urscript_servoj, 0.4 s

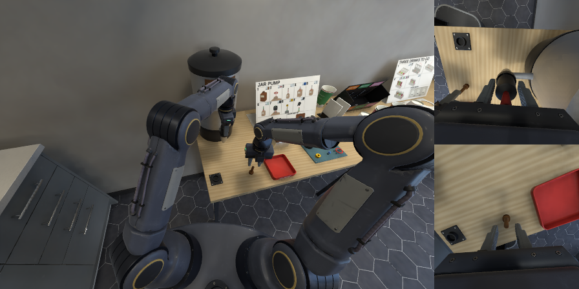R joints -9 28 4 107 -28 53 32, 432 -150 87, 0 0 -100, 0 -100 0, 35. L joints -37 55 -24 56 1 79 126, 567 -2 171, 0 0 -100, 97 25 0, 47. Torso joints 512. Base. Camera 50 4 671, 64 4 -77, 6 -100 0
servoj([-0.1650, 0.4945, 0.0724, 1.8719, -0.4836, 0.9189, 0.5558]) # right
rq_move(174) # right
servoj([-0.6541, 0.9545, -0.4210, 0.9810, 0.0153, 1.3824, 2.1941]) # left
rq_move(145) # left
set_torso([0.512])
set_base([0.000, 0.000, 0.0000])

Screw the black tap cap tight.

servoj([-0.1647, 0.4954, 0.0723, 1.8708, -0.4835, 0.9192, 0.5555]) # right
servoj([-0.6545, 0.9530, -0.4216, 0.9859, 0.0130, 1.3762, 2.1930]) # left
rq_move(255) # left
set_base([0.000, 0.000, -0.0001])
